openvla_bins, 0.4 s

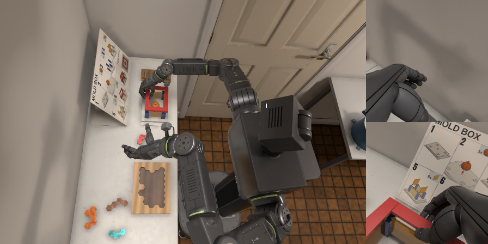R -187 -132 1480, -11 71 69, -99 1 -17, 16, tips 12 23 105, 17 51 106, 3 51 105, -11 51 102, -23 49 92. L -149 48 911, -53 -47 71, 72 -69 7, 81, tips 13 10 103, 18 -89 104, 3 -90 105, -11 -90 102, -24 -88 86. Base. Camera 1432, 13 -40 -91

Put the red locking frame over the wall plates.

128 131 132 123 125 125 2 128 129 127 128 128 128 129 129 128 128 128 128 127 129 128 128 128 128 128 128 128 255 128 128 128 128 128 128 128 128 128 128 128 128 128 128 128 128 128 128
